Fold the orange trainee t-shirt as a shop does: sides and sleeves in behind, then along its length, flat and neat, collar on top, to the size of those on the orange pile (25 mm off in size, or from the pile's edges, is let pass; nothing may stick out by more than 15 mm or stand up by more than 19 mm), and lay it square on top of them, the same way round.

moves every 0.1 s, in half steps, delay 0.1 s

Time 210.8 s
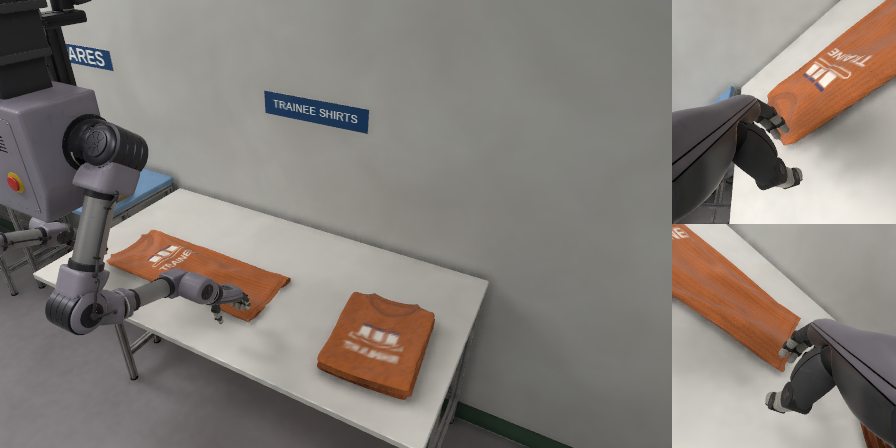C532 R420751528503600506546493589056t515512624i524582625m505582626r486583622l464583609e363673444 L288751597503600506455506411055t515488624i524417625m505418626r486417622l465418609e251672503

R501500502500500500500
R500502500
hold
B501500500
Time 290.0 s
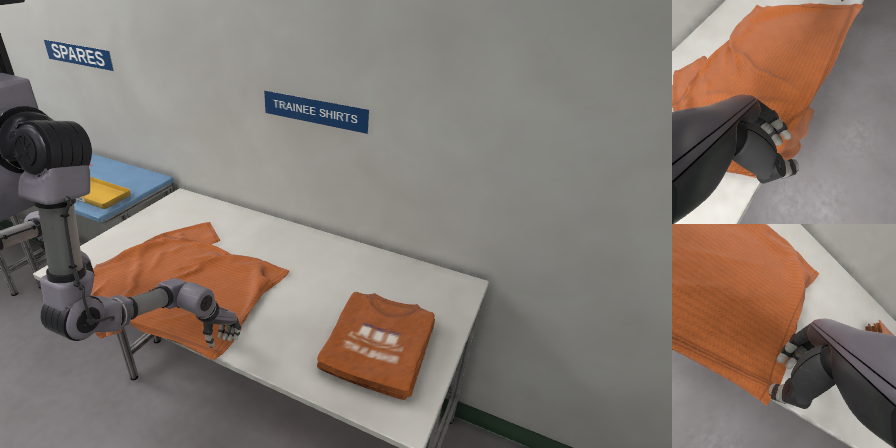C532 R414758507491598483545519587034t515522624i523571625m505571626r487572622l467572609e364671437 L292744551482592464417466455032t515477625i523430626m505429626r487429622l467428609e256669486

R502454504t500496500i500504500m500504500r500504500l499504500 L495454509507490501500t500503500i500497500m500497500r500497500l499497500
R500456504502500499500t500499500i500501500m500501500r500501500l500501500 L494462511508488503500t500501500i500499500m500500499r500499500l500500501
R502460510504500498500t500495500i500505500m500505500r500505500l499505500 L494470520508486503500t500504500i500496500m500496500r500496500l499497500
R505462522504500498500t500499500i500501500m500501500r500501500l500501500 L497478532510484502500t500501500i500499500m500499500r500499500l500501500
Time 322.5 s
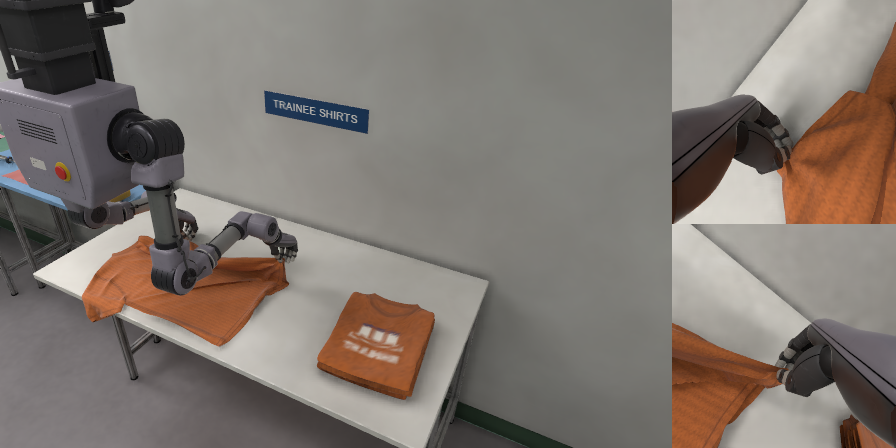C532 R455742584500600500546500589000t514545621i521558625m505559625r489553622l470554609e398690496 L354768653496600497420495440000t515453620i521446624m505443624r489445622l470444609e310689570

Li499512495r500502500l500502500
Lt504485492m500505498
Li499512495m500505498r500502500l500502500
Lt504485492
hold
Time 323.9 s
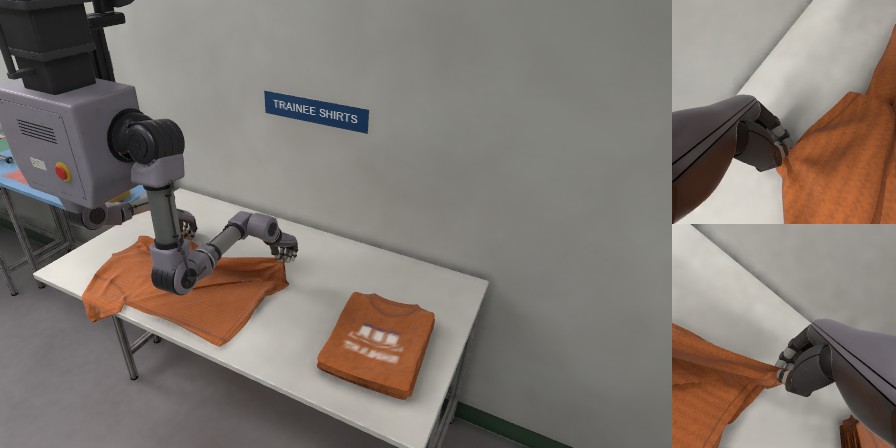C532 R455742584500600500546500589000t514545621i521558625m505559625r489553622l470554609e398690496 L353767652501600501420501440000t514450620i521446625m505446624r489448622l471447609e308690568

L499482498t501512505i500497501m500497501
L497482499t501517505i501494501m500493501r499493499l498493500
L490490493t500511504i500497501m500497501r500498500l499496500
L487494490t500508501i500495500m500496500r500496500l499494500
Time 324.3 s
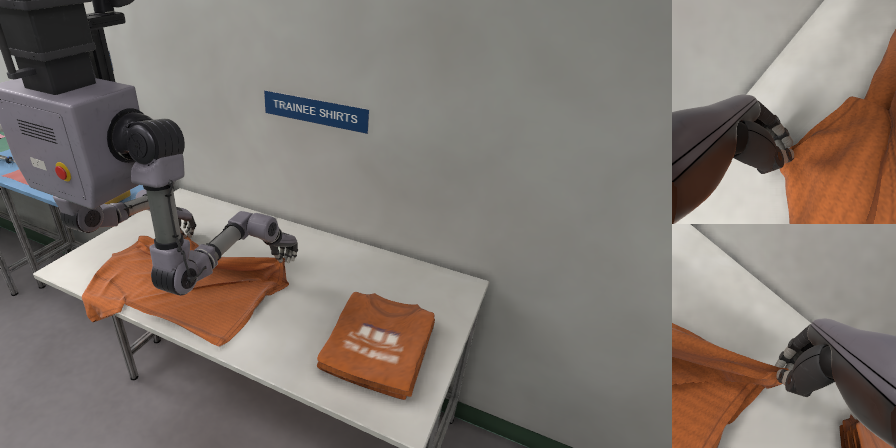C532 R455741584500600500546500589000t514545621i521558625m505559625r489553622l470554609e398690496 L352764651502600502420502440009t515465625i522441626m505440625r488441621l469440609e306690566

L489494490t500501500i500499500m500501500r500499500l500499500
L489494490t500504500i500497500m500497500r500496500l499496500
L487494490t500501500i500499500m500499500r500499500l500499500
L488494492t500504500i500497500m500496500r500496500l499496500
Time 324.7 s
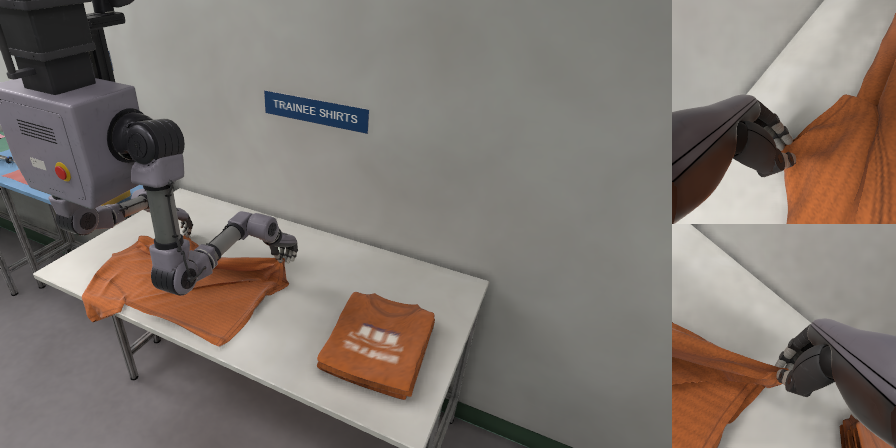C532 R455742584500600500546500589000t514545621i521558625m505559625r489553622l470554609e398690496 L350762649502600502420503440015t515468625i522438626m505438625r488438622l468436609e304691563

L488494492t500506500i501494500m500494500r499494500l499495500
Lt500510500i501491500m500491500r499491500l498492500
Lt500511500i501489500m500489500r499490500l498490500
Lt500510500i501491500m500491500r499491500l498491500
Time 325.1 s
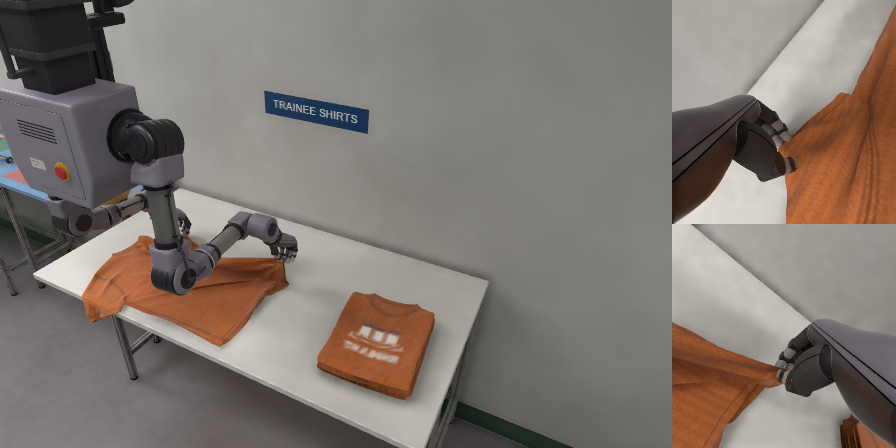C532 R455742584500600500546500589000t514545621i521558625m505559625r489553622l470554609e398690496 L348761648502600502420503440032t515477625i523429625m505430625r487429622l467428609e302691562

Lm500494500
hold
hold
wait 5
L502496505499500503500t500497500r500502500l500502500
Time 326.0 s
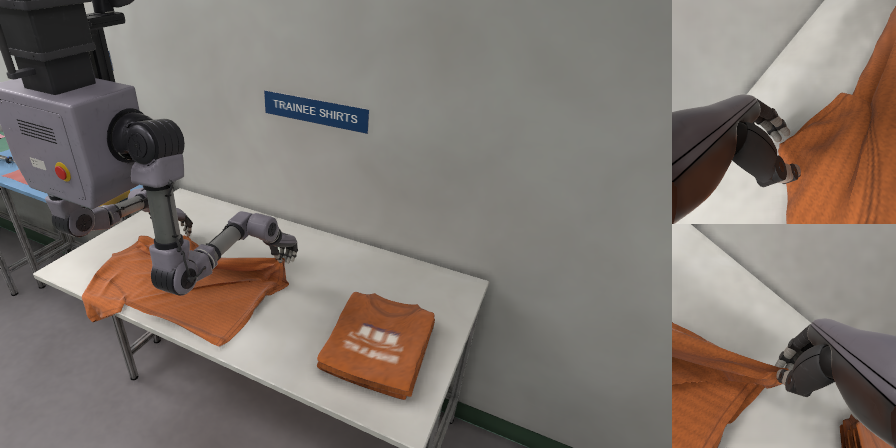C532 R455742584500600500546500589000t514545621i521558625m505559625r489553622l470554609e398690496 L348761648502600501420502440044t515483625i523424625m505424625r487423622l466423609e302691562

L507492512497500503500t500500499r500499500l500499500
L511494515t500501500i500499500m500499500
L511502515
L507512510
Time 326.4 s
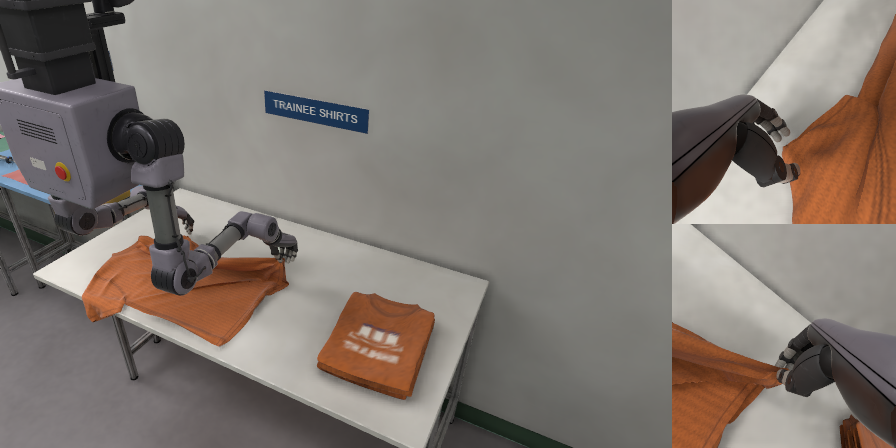C532 R455741584500600500546500589000t514545621i521558625m505559625r489553622l470554609e398690496 L350760651501600500420501440044t515483624i523424625m505423625r487423622l466422609e305691565

L503516507
L501516502
L500514500
hold
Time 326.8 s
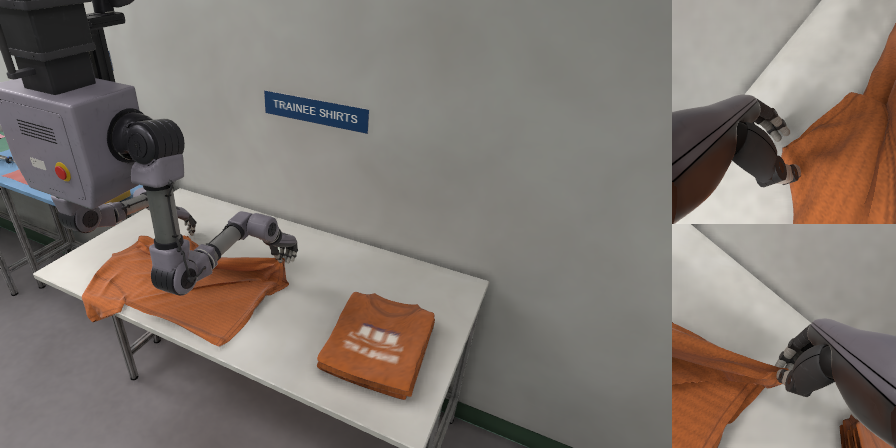C532 R455742584500600500546500589000t514545621i521558625m505559625r489553622l470554609e398690496 L350764652500600500420500440046t515484625i523423625m505423625r487423622l465422609e305690567

hold
hold
hold
L500502500
L500508500
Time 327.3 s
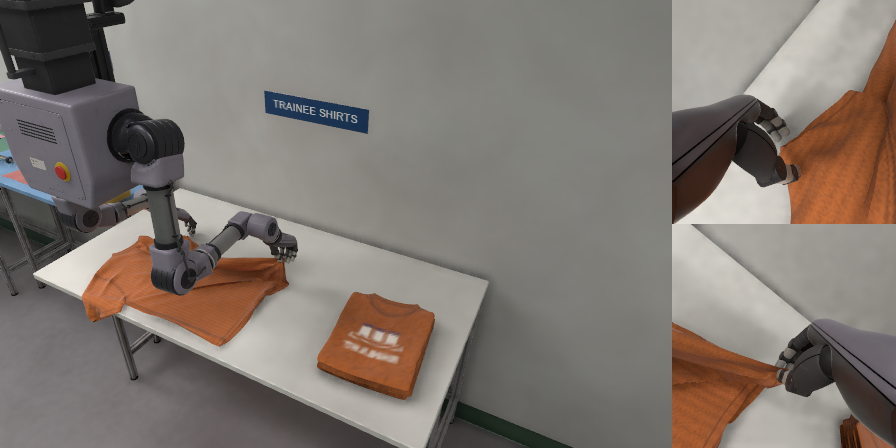C532 R455742584500600500546500589000t514545621i521558625m505559625r489553622l470554609e398690496 L350764652500600500420501440046t515484625i523423625m505423625r487423622l465422609e305690567

L500514500
L500516500
L500516500
L500514500
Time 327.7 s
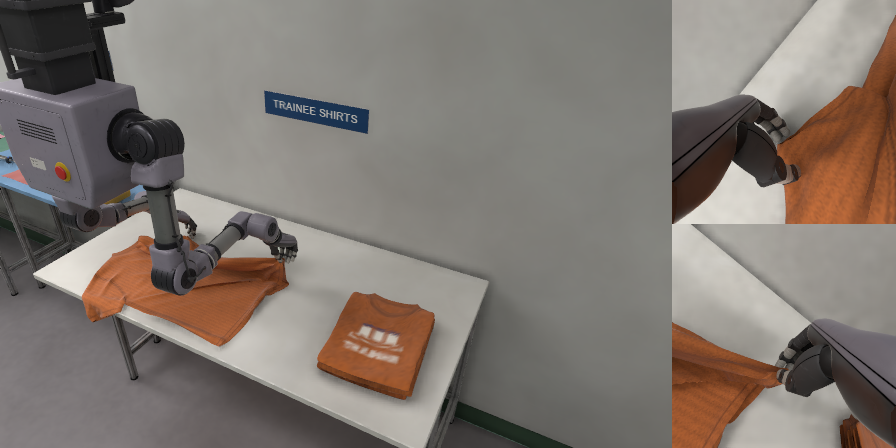C532 R455742584500600500546500589000t514545621i521558625m505559625r489553622l470554609e398690496 L350767652501600500420501440046t515484625i523423625m505423625r486423622l465422609e306690568

L499514498
L498512496
L498508495
L498506495t499497500
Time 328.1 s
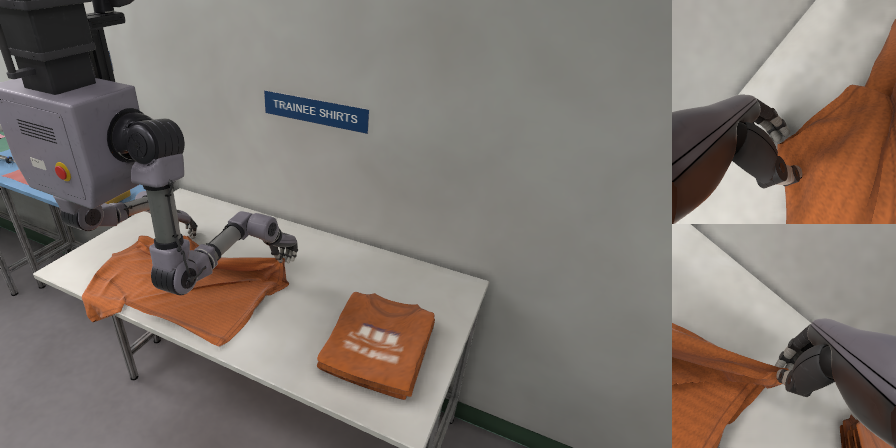C532 R455742584500600500546500589000t514545621i521558625m505559625r489553622l470554609e398690496 L350767652500600500420500440047t516485625i523423625m505423625r486423622l465422609e306690568

hold
L498504496
hold
L499506498t499498499
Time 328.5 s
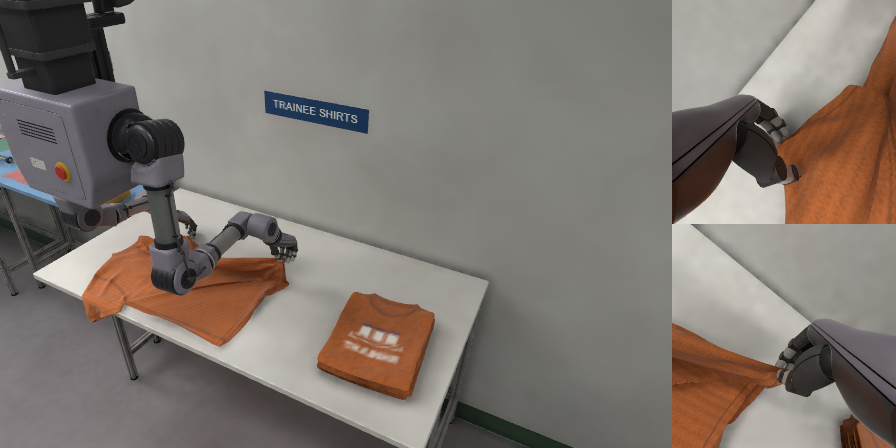C532 R455742584500600500546500589000t514545621i521558625m505559625r489553622l470554609e398690496 L350767652500600500420500440046t515484624i523423625m505423625r486423622l465422609e306690568

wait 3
Li500502500m500502500r500501500l500501500
Lt500497501m500501500r500504500l501504500
Lt501488499i500506499m500503499r501506500l501506500
Lt502480497i499510498m500505499r501506500
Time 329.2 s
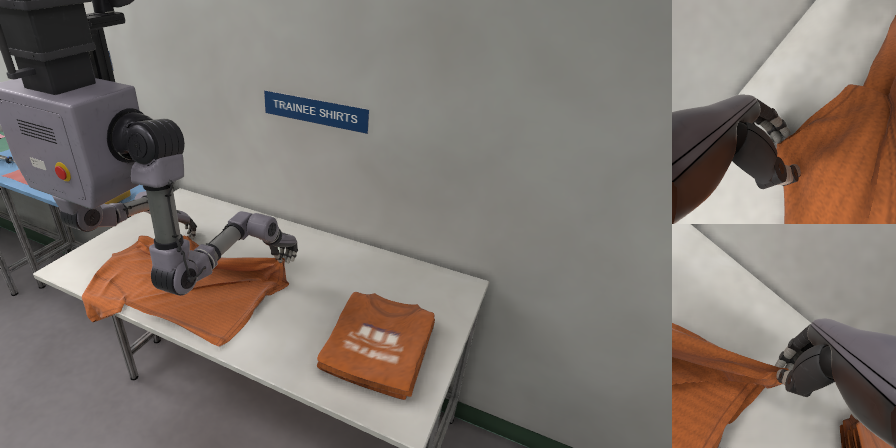C532 R455742584500600500546500589000t514545621i521558625m505559625r489553622l470554609e398690496 L350767652500600500420500440042t515482624i523426625m505424625r487426622l466426609e306690568

Lt502477495i499512498m500507499r500504500l501504500
Lt501483496i499510498m500507499r500504500l501504500
Lt500495500i500505500m500505500r501506500l501506500
L500504500t499503502i500501501m500504500r501506500l501506500
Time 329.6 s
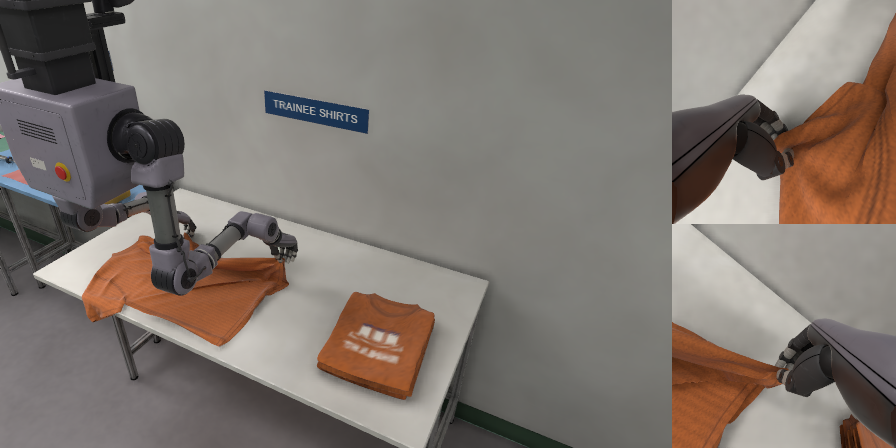C532 R455742584500600500546500589000t514545621i521558625m505559625r489553622l470554609e398690496 L350768652500600500420500440010t516460620i522438623m505432624r487432622l467431609e306690568

L500504500t499507503r501506500l501506500
L499506498t499507502i500498501m500502501r500505500l501505500
hold
Lt499507502r500502500
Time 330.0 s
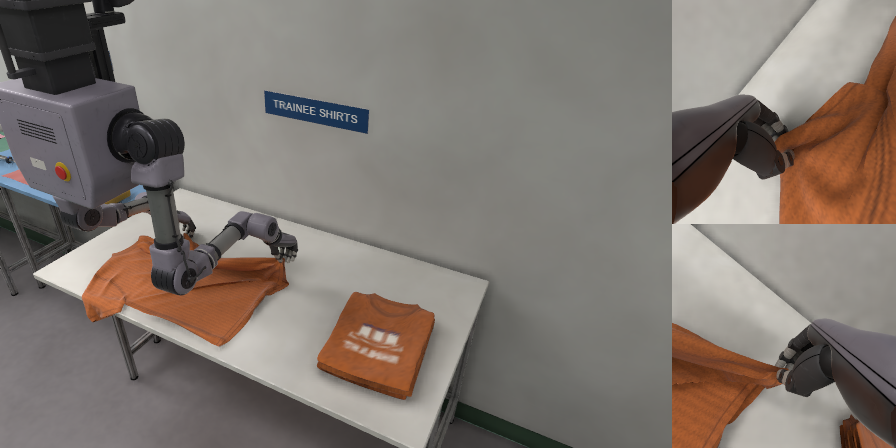C532 R455742584500600500546500589000t514545621i521558625m505559625r489553622l470554609e398690496 L351768652501600501420501440013t516464622i522437624m505435625r488439622l469438609e306690568

Li500498501r500501500l500501500
Lt499507502i500497501m500499501r500498500l500499500
Lt499510503i501494501m500496501r499493500l499494500
Lt499512503i501492501m500494501r499491500l498492500
L498506495t500513502m500494500r499492500l498492500
Lt499514502i500496500l499495500
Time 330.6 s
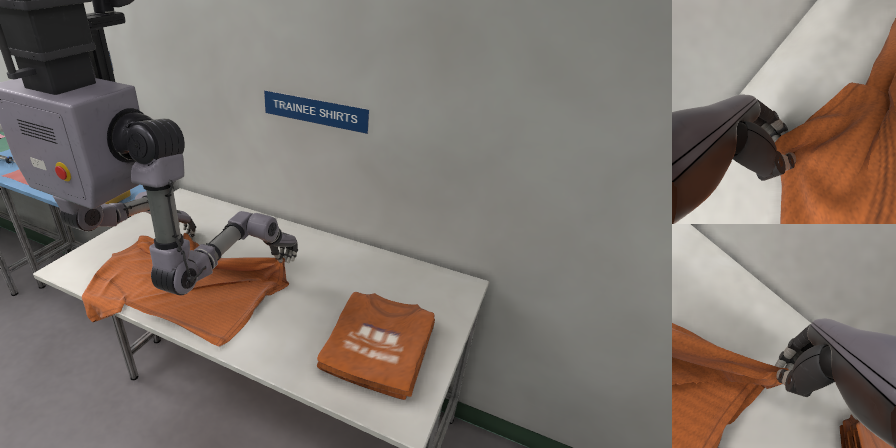C532 R455741584500600500546500589000t514545621i521558625m505559625r489553622l470554609e398690496 L351767653501600501420501440024t515470623i523430625m505430626r487431622l467431609e306690568

Lt500513501
Lt500511501r500499500
L498506495t500505501i500501500m500501500r500501500l500501500
Lt500498500r500504500l501503500
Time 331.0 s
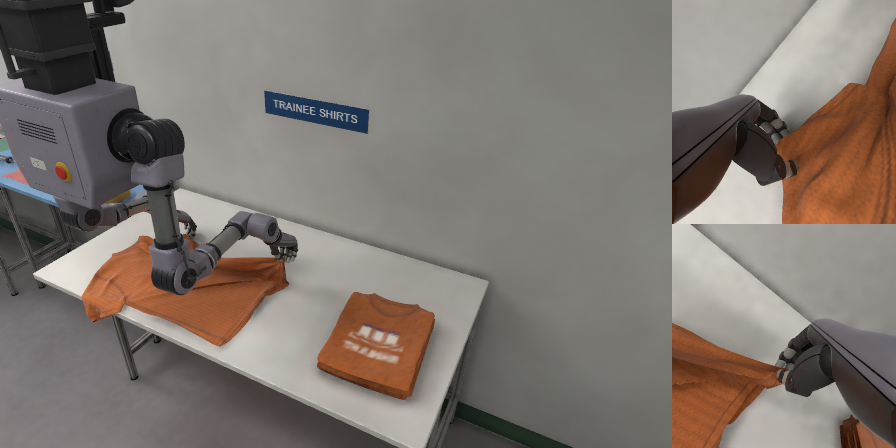C532 R455741584500600500546500589000t514545621i521558625m505559625r489553622l470554609e398690496 L351767652500600500420501440034t515478624i523429625m505429625r487429622l467429609e306690568

Lt501487498i500506499m500503499r500505500l501505500
L498508496t502478494i499511497m500505498
Lt503472491i499513496m500507498r500502500
Lt502479493i499511497m500506499r500502500l500502500
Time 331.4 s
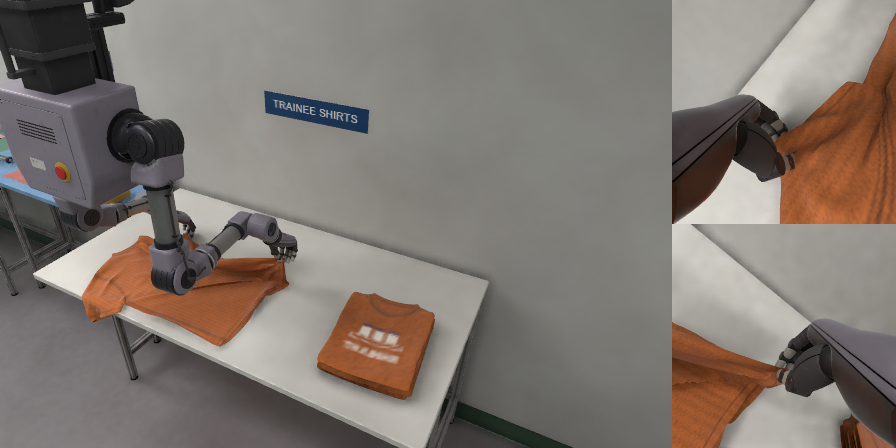C532 R455742584500600500546500589000t514545621i521558625m505559625r489553622l470554609e398690496 L350768652500600500420500440006t517458619i522439623m505434623r488434622l468433609e306690568

Lt501491497m500505500r500503500l501503500
Lt500498500i500504500m500502500r500504500l501504500
L499504498t500502502i500502501m500501501r500504500l501504500
L499506498t499505503i500501501r500504500l501503500
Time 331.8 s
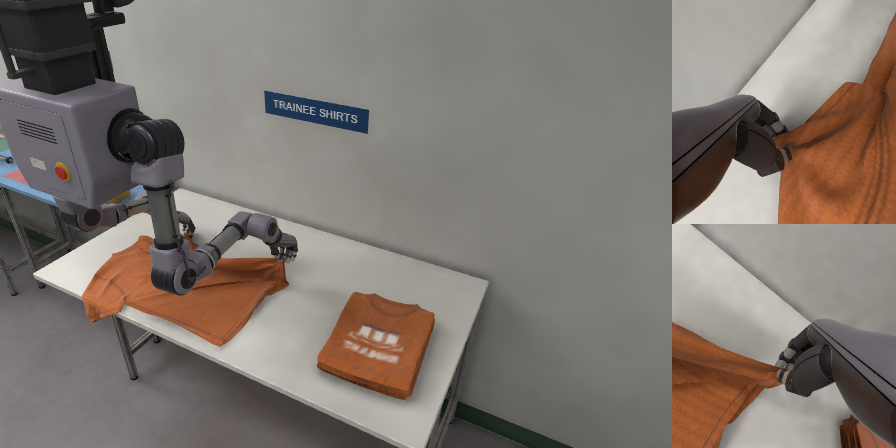C532 R455741584500600500546500589000t514545621i521558625m505559625r489553622l470554609e398690496 L350768652501600500420501440003t516457620i522441624m505437624r488438622l469438609e306690568

Lt499506503i500499501l501503500
Lt499505502m500500501r500503500
Lt499505502l500502500
Lt499506502i500497501r500501500l500499500
L497506497t499509502i500496501m500498501r500496500l499496500
Lt499512503i500495502m500497501r499494500l499494500
Li500495501r499494500l499495500
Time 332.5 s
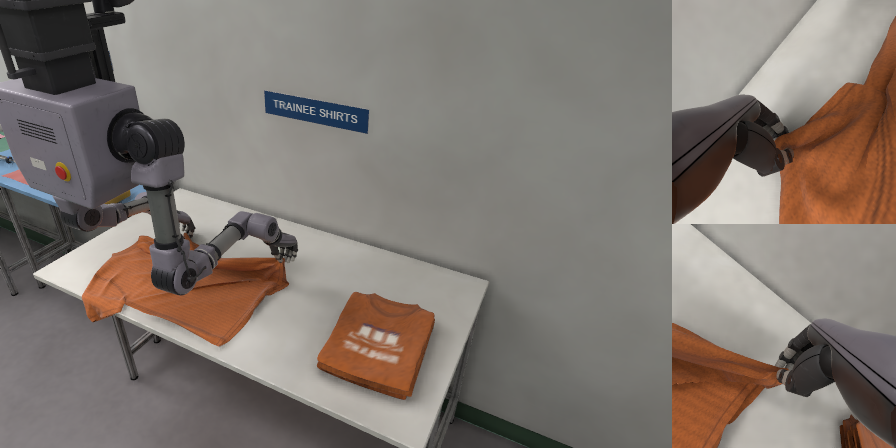C532 R455742584500600500546500589000t514545621i521558625m505559625r489553622l470554609e398690496 L350768652501600501420501440008t516461622i522439624m505438625r488440622l469438609e306690568

L498506496t499511503i500495501m500497501
Li500498500m500501500r500501500l500501500
Lt499509502
Lt500505502r500501500
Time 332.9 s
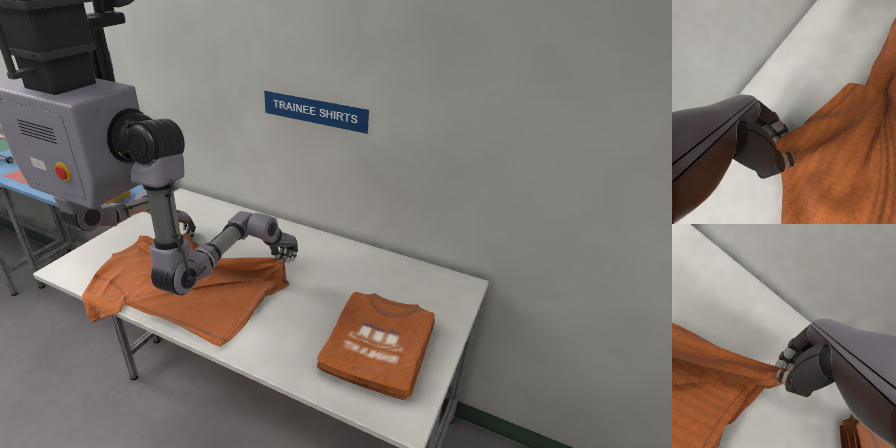C532 R455741584500600500546500589000t514545621i521558625m505559625r489553622l470554609e398690496 L351767653501600501420501440015t515467624i522435625m505437625r488437622l468436609e306690568

Lt500501501i500504500m500503500r500502500l501503500
L498506495t501493498i500504499m500502499r500504500l501504500
Lt502482493i499510497m500505498r500505500l501504500
Lt503474489i499513495m500508497r500504500l501504500
Lt503478490i499512496
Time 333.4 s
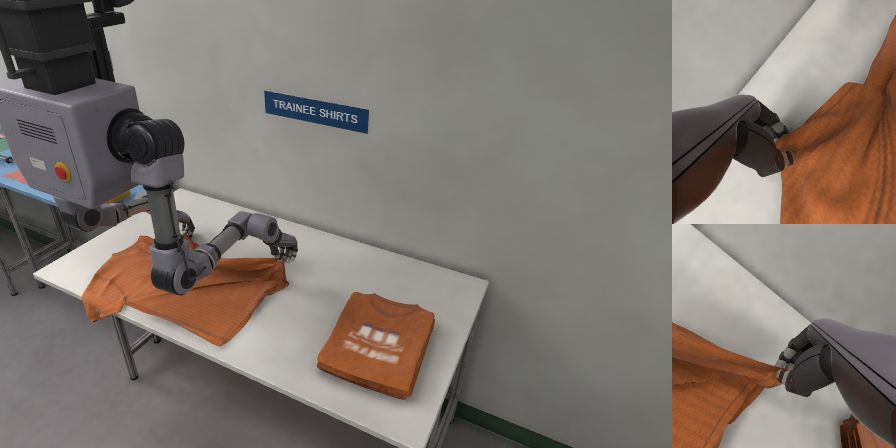C532 R455742584500600500546500589000t514545621i521558625m505559625r489553622l470554609e398690496 L350768652500600500420500440002t516457621i521441624m505440624r488441622l469440609e306690568

hold
L499504498r500501500
L499506498t502482492m500506498r500502500l500501500
Lt502484493i499510497m500505498
Lt502483492m500506498l500501500
Lt503480490i499512495m500507497r500501500l500501500
Lt503479489i499513495
hold
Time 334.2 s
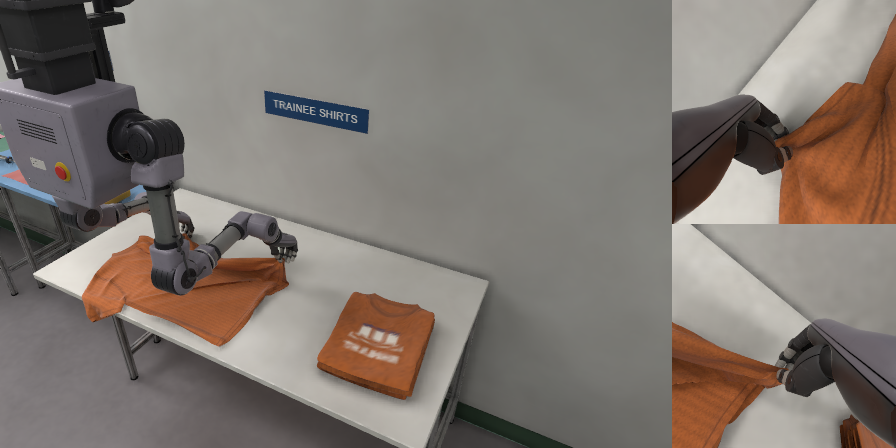C532 R455742584500600500546500589000t514545621i521558625m505559625r489553622l470554609e398690496 L350768652501600500420501440000t516456622i521442624m505442624r489445622l470444609e306690568

L499504498
hold
L499506498
Lt503479490
hold
Lm500507497r500501500l500501500
hold
Lt503478489
hold
L499504498
R501500502 L500494500499500503500m500508497
R503500503 L500482500i499514495
R504500505 L502468504
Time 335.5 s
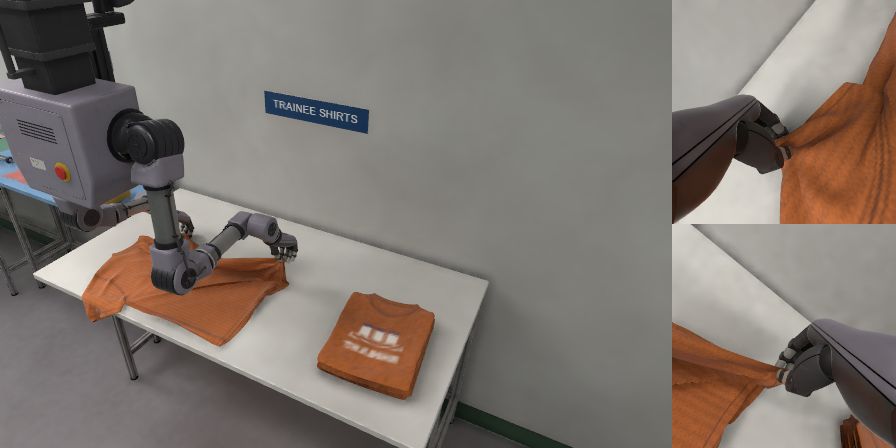C532 R455742584500600500546500589000t514545621i521558625m505559625r489553622l470554609e398690496 L350766652500600500420500440000t516456621i522441625m505442624r489446622l470445609e306690568

R504500505 L501462506
R505500507 L500458509
R506500508 L500456511i499515494r500501500
R507500512 L502454514
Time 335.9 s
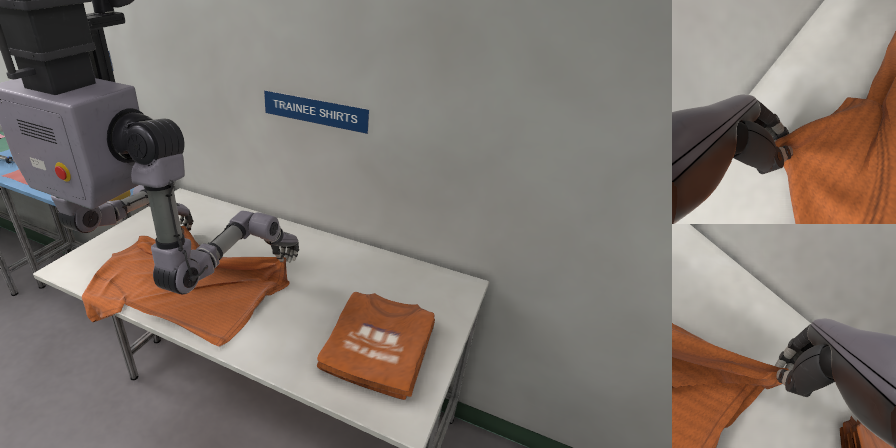C532 R456742585500600500546500589000t514545621i521558625m505559625r489553622l470554609e399690498 L350757654500600500420500440000t516456622i522441625m505442624r489446622l470445609e305691567

R509502511 L504452518500498500500
R510504513 L505452522500496500500
R511504515 L506452524502494499500
R511504519 L507452530503492497500
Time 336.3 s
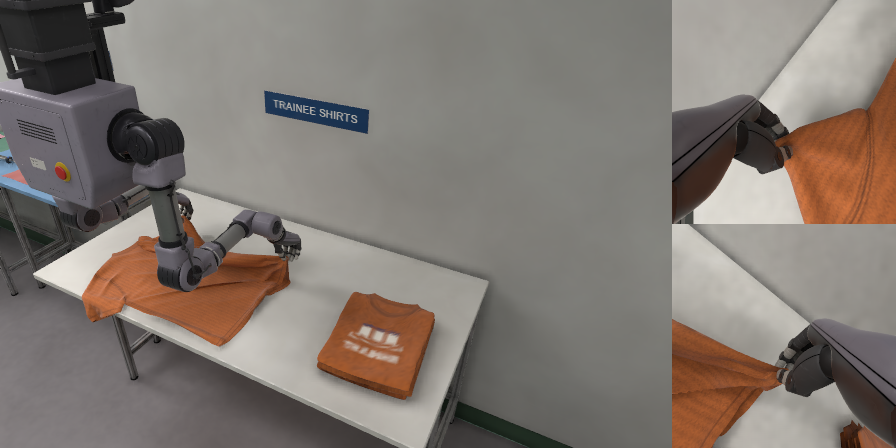C532 R458742588500600500546500589000t514545621i521558625m505559625r489553622l470554609e401691501 L351747658500600501421500438000t516456622i521441625m505442625r489447622l470445609e306690568

R511506519 L508456534503490497500
R511508519 L509462535503492497500
R513508520 L512468536503494497500
R515510524 L513472538503494497500
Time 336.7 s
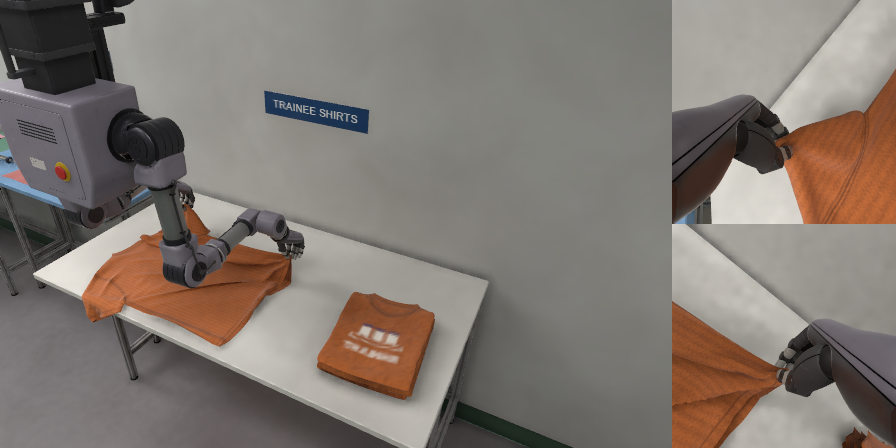C532 R461744592500600500546500589000t514545621i521558625m505559625r489553622l470554609e403691505 L353738666503600503425504434000t516456622i521441625m505442625r489447622l470445609e308689573

R516512526 L513478538503494497500l500501500
R514514527 L514482537
R514516527 L514486537504496498500t503478489
R517516528 L515488539503496497500
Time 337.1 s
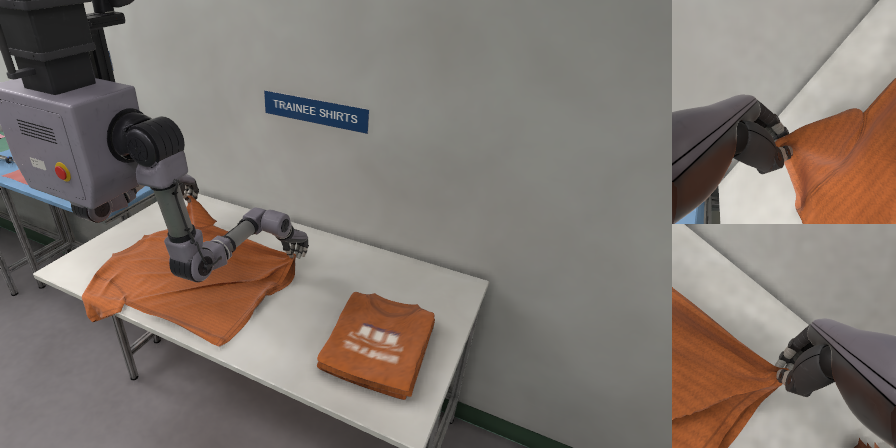C532 R464747598500600500546500589000t514545621i521558625m505559625r489553622l470554609e406691512 L356734674504600505428507431000t516456622i522441625m505442625r489447622l470445609e310688580

R516516526 L516490537503496497500
R512514523 L512492532m500508497
R511512519 L511496524502498499500
R507506512 L506498515
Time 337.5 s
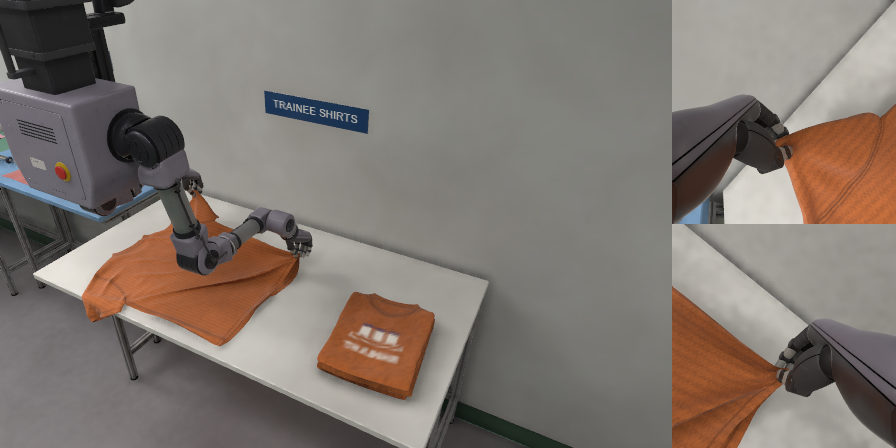C532 R467750603500600500546500589000t514545621i521558625m505559625r489553622l470554609e408690518 L359732681506600507429509430000t516456622i522441625m505442625r489447622l470445609e313686586

L502500505
hold
hold
R500500500
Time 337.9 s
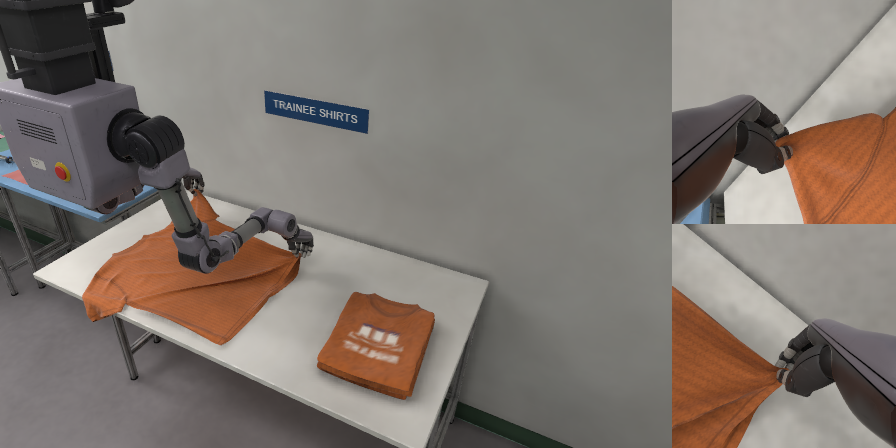C532 R467750604500600500546500589000t514545621i521558625m505559625r489553622l470554609e409690518 L359733682506600507430509430000t516456622i522441625m505442625r489447622l470445609e313685586

B503500500
B515500500
B530500500
B544500500
B552500500
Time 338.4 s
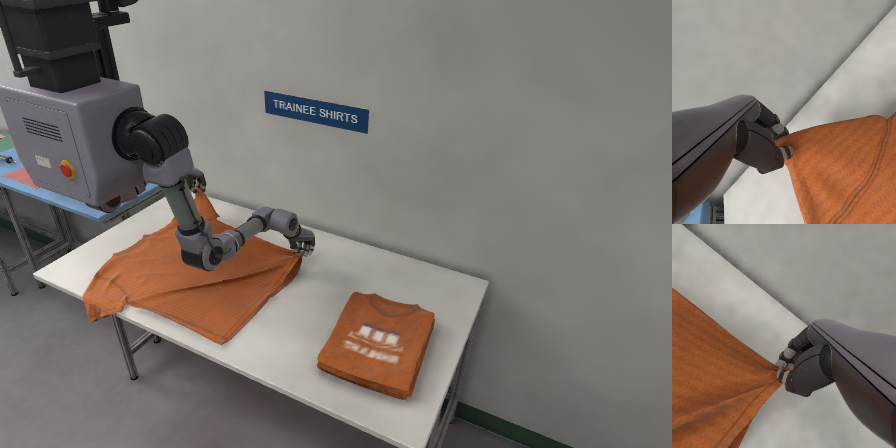C532 R471750611500600500546500589000t514545621i521558625m505559625r489553622l470554609e414690528 L363733689506600507430509430000t516456622i521441625m505442625r489447622l470445609e318685596

B552500500
B543500500
B530500500
B514500500
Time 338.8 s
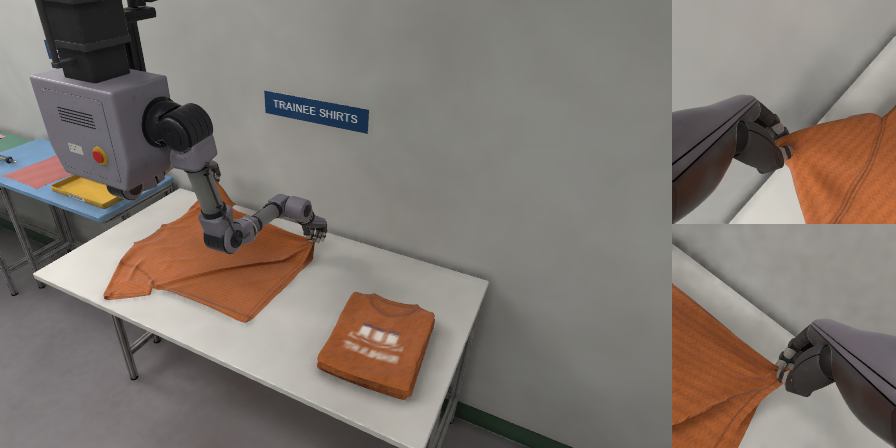C532 R481750630500600500546500589000t514545621i521558625m505559625r489553622l470554609e422690545 L373732708506600507430509430000t516456622i521441625m505442625r489447622l470445609e327685613

hold
hold
hold
hold
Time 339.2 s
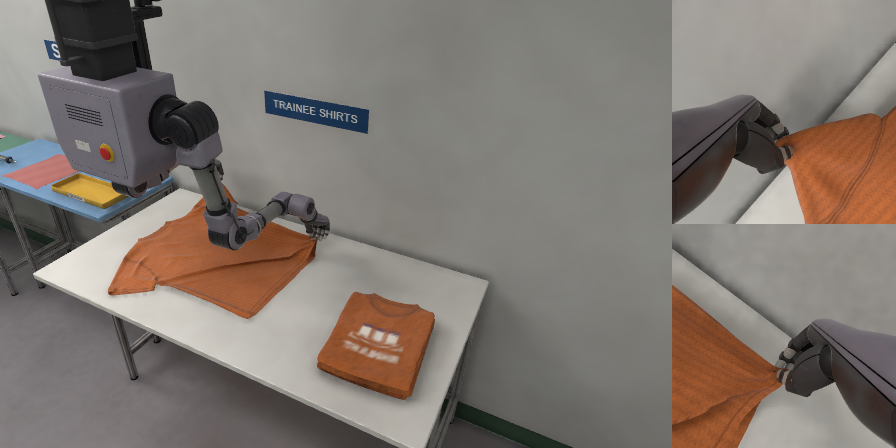C532 R481750631500600500546500589000t514545621i521558625m505559625r489553622l470554609e423690546 L373733709506600507430509430000t516456622i522441625m505442625r489447622l470445609e327685614

L501498502
hold
hold
R499502498502500499500 L496496491500498500500
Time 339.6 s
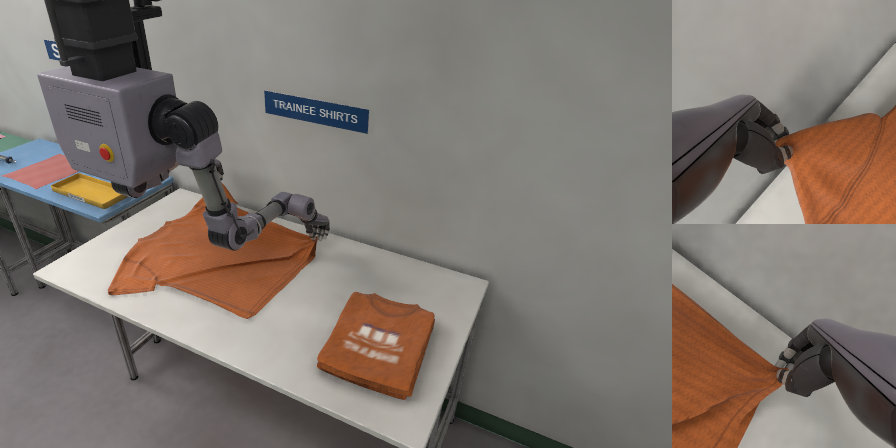C532 R481750631500600500546500589000t514545621i521558625m505559625r489553622l470554609e423690546 L373732709506600507430509430000t516456622i522441625m505442625r489447622l470445609e327685614

R498506495 L490494483501496497500
R496508491504500498500 L487494475501496497500
R497508493505500498500 L484494474501494497500
R497508493505500498500 L485494472501494497500
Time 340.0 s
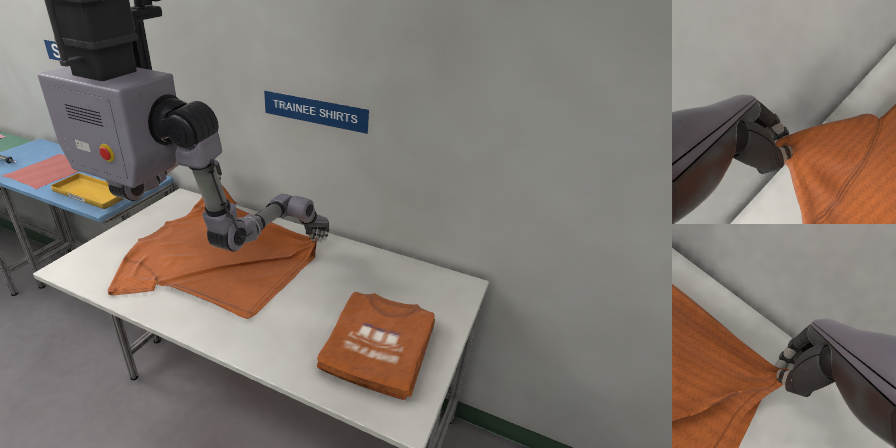C532 R480752630501600502546498589000t514545621i521558625m505559625r489553622l470554609e422690543 L371731705507599508432511428000t516456622i522441625m505442625r489447622l470445609e325688608

R496508491504500498500 L484494468501494497500
R493508490505500498500 L481494462504494498500
R493508490505500496500 L478494460504494498500
R494508487505500496500 L477496458503494497500
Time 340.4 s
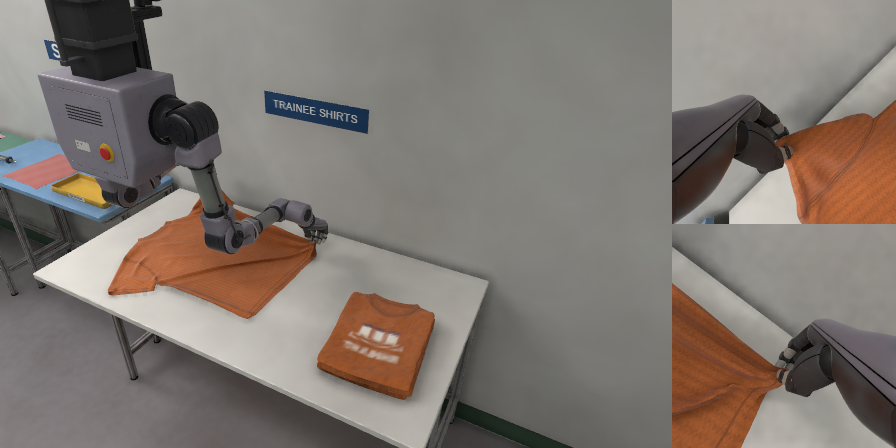C532 R480753628503600506546493589000t514545621i521558625m505559625r489553622l470554609e420691540 L368730698508599510435513425000t516456622i522441625m505442625r489447622l470445609e322690598

R494506487507500497500 L477498458503494497500
R494506485507500497500 L477502453
R494506485507500497500i499484494 L475504450502496499500
R492504486507500497500 L474504450504494498500
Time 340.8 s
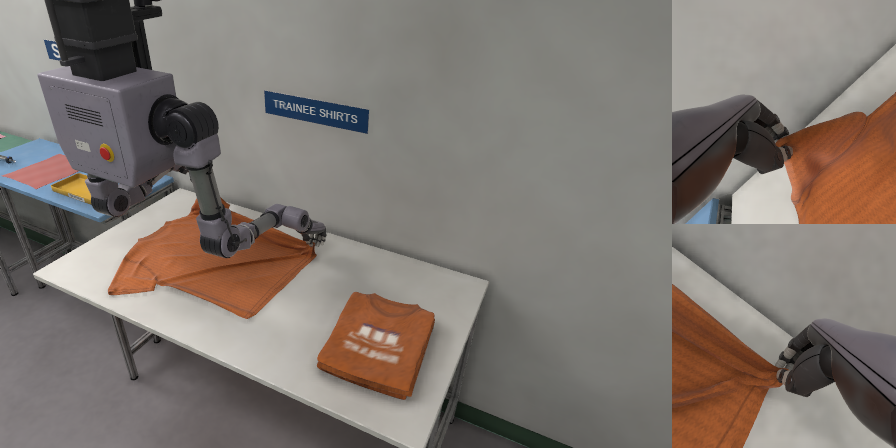C532 R478755626506599510545488588000t514545621i521558625m505559625r489553622l470554609e418691536 L362729688510599513438516423000t516456622i522441625m505442625r489447622l470445609e317691586

R494502485507500497500t505522489r500499500 L475506448503496497500
R493504484507500497500m500491496 L473508444503496497500
R491506484505500498500 L472510447
R491506484505500496500 L473512449502498499500
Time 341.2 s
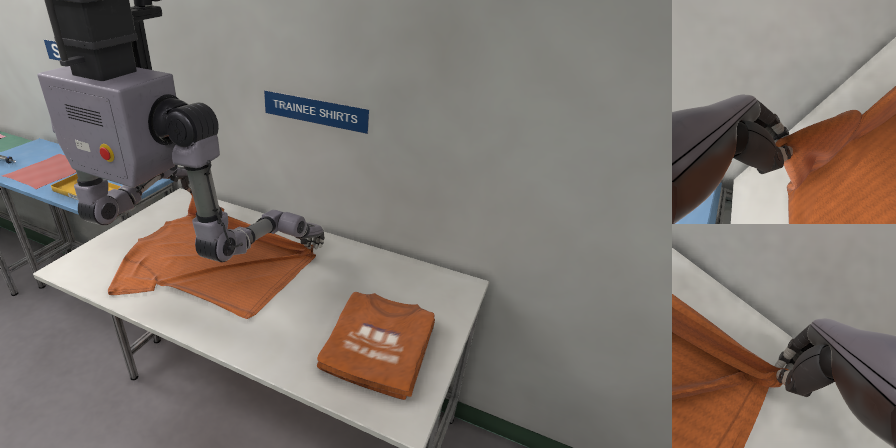C532 R477755623508598516545482588000t514545622i521557625m505559625r489553622l470554609e416691531 L357730677511598516442519421000t515456622i522441625m505442625r489447622l470445609e312690573

R492504486505500496500l500499500 L474516452
R493506484505500498500 L476524451501500497500
R494506485505500498500 L477532453
R493506484505500498500 L476540456502500499500
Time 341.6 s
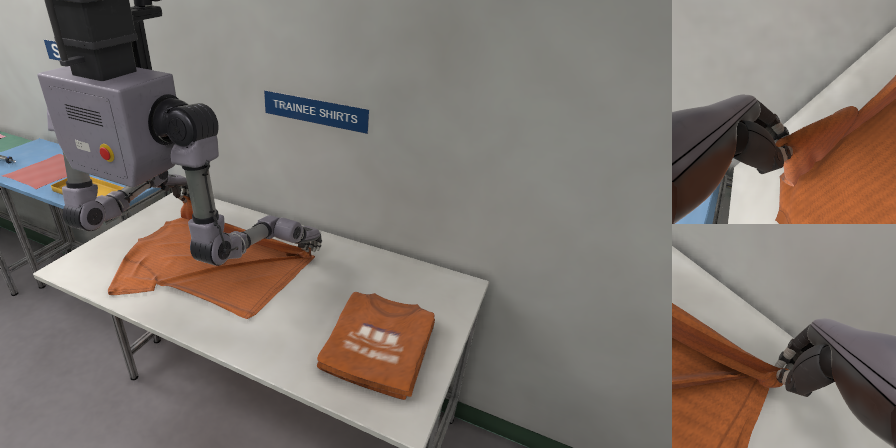C532 R475756619510598520545478587000t514545622i521557625m505559625r489552622l471553609e413691527 L351735666512598517442521421000t515456622i522441625m505442625r489447622l470445609e307687562

R492506486 L477544458
R494508485504500498500 L480544461
R493508488 L483542466
R493510490502500499500 L484542470
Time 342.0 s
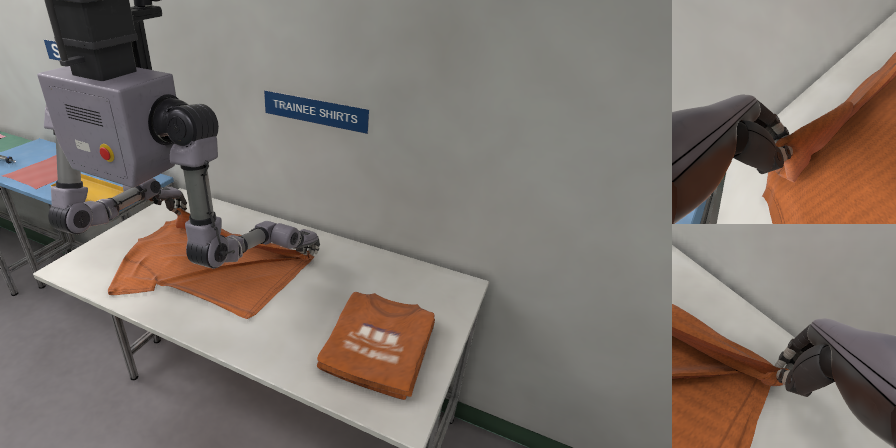C532 R473758616512597522544475586000t514545622i521557625m505559625r489552622l471553609e412690524 L347744657513598518442522421000t515456622i522441625m505442625r489447622l470445609e303684555

R496510491502500499500 L486540473
R496510491502500499500 L488540477
R496510491502500499500 L488540479
R496510491 L490536483
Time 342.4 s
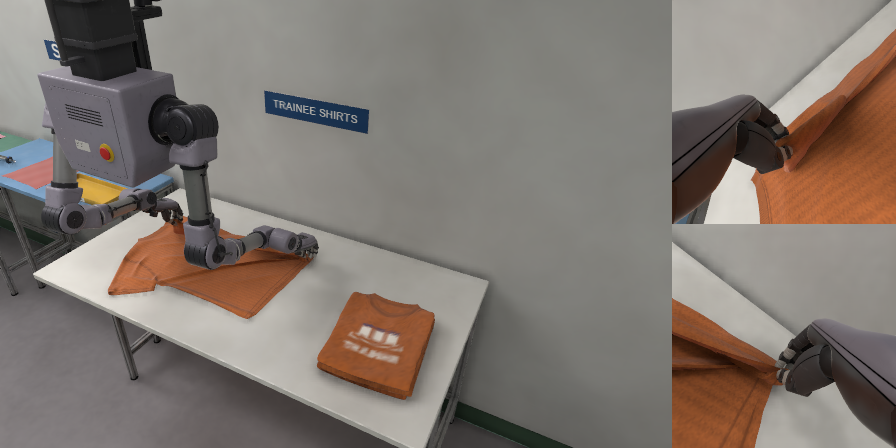C532 R472760614512596524544473586000t514545622i521557625m505559625r489552622l471553609e411690522 L344753652513598518442522421000t515456622i522441625m505442625r489447622l470445609e301683553

R497508493 L494534485
R498508495 L494532487
R498508496502500499500 L495528489
L497516493
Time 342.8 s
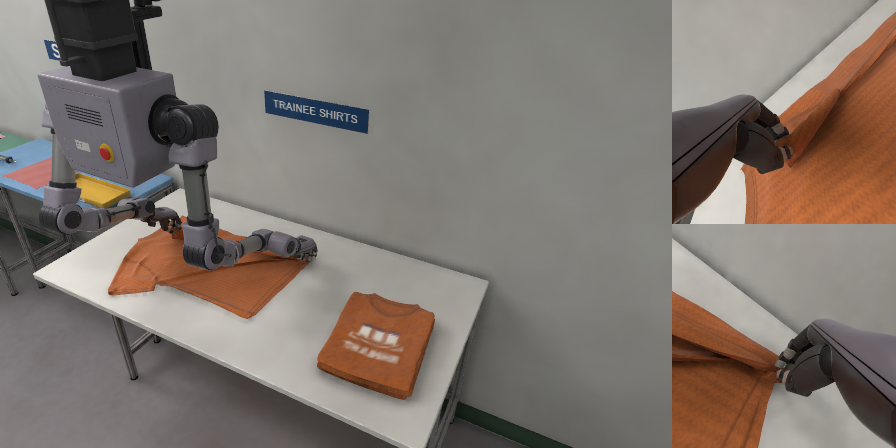C532 R472762613512596524544473586000t514545622i521557625m505559625r489552622l471553609e411690522 L342760649513598518442522421000t515456622i522441625m505442625r489447622l470445609e300683553

hold
R500500500
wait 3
R498502495498500501500 L500502500
R495504489 L500504500
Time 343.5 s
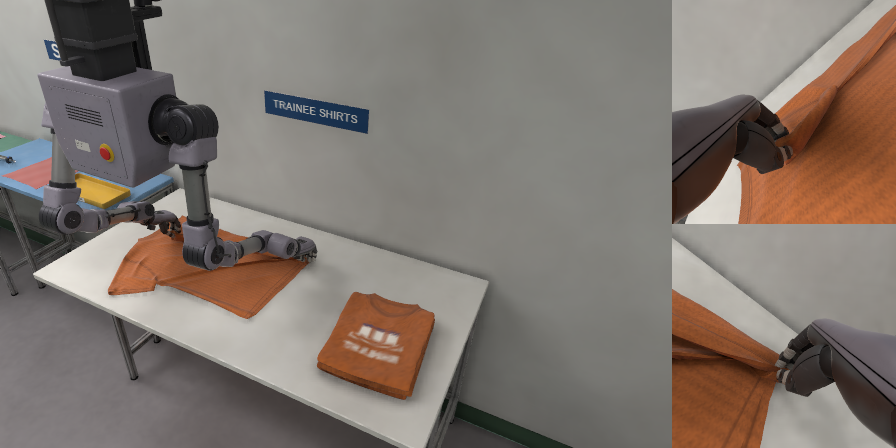C532 R472762613513596525544472585000t514545622i521557625m505559625r489552622l471553609e410690522 L342761648513598518442522421000t515456622i522441625m505442625r489447622l470445609e300683553

R494506485498500501500 L497506499
R493506484 L497508499
R494504485498500501500 L499508498
R496504486 L499506498
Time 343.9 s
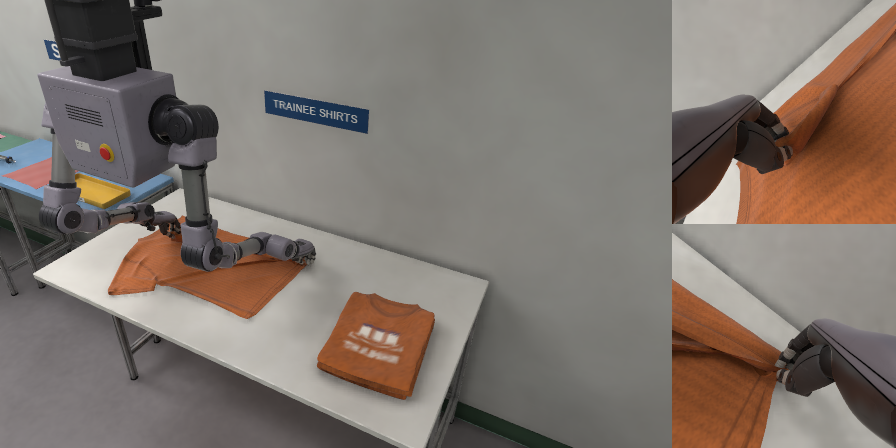C532 R470764610512596523544474586000t514545622i521557625m505559625r489552622l471553609e409689519 L341763648513598518442522421000t515456622i522441625m505442625r489447622l470445609e300683553

Rt504515493i499488495m500493497r500502500l500502500 Lt502485493i499511496m500505497r500498500l500498500
R498502496t502500500i500496499m500498499r500505500l499505500 L500500500t500499500i500504499m500501499r500495500l499495500
Rt501490503i500502500m500501500r499507500l499507500 Lt500510502i500499500m500497500r499493500
Rt501488503i500503500 Lt500512503i500498501l499494500
